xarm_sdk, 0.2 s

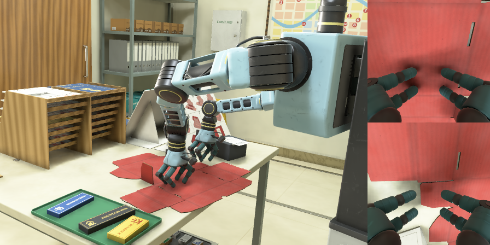R 575 -167 16, 0 18 -98, 0 98 18, 39, tips 19 -27 112, 19 27 112, -19 27 112, -19 -27 112. L 502 58 -2, 0 0 -100, 0 100 0, 37, tips 19 27 111, 19 -27 111, -19 -27 111, -19 27 111. Base. Camera -336 911 516, 67 -70 -23, -72 -70 5
right.set_servo_cartesian([575.2, -166.8, 16.4, 169.8, 0.1, 179.9])
right.set_gripper_position(293)
right.move_thumb(18.6, -27.4, 111.7)
right.move_index(18.6, 27.3, 111.9)
right.move_middle(-18.6, 27.4, 111.7)
right.move_ring(-18.6, -27.4, 112.0)
left.set_servo_cartesian([502.1, 58.0, -2.1, 179.9, 0.1, 179.9])
left.set_gripper_position(285)
left.move_thumb(18.6, 26.9, 111.2)
left.move_index(18.6, -26.7, 111.0)
left.move_middle(-18.6, -26.8, 111.1)
left.move_ring(-18.6, 26.9, 111.2)
base.move(0.0, 0.0, 0.0)

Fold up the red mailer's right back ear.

right.set_servo_cartesian([576.5, -165.0, 7.6, 169.8, 0.0, 180.0])
right.set_gripper_position(296)
right.move_thumb(18.6, -27.2, 112.0)
right.move_index(18.6, 27.6, 112.1)
right.move_middle(-18.6, 27.9, 111.8)
right.move_ring(-18.6, -27.6, 112.1)
left.set_servo_cartesian([501.3, 58.9, -12.5, 180.0, 0.1, 179.9])
left.set_gripper_position(314)
left.move_thumb(18.6, 28.9, 113.1)
left.move_index(18.6, -29.7, 113.0)
left.move_middle(-18.6, -28.8, 113.1)
left.move_ring(-18.6, 28.4, 112.7)
base.move(0.2, 0.0, 0.0)
